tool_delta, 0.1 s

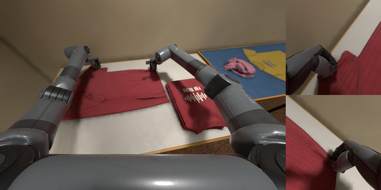R 78 518 618, 0 100 1, -18 -1 98, 0, tips 18 42 121, 24 58 124, 6 58 124, -13 52 121. L -377 518 641, 2 100 1, -26 1 -97, 0, tips 17 -43 121, 24 -58 124, 6 -56 124, -13 -52 121. Base. Head 0 55. Camera 535, 0 82 58, 100 0 0

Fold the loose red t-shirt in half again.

R499499507501500500500t503525488i498481492m500490496r500501500 L499500505499500500500t504476488i499518492m500509496r500499500 B500500500
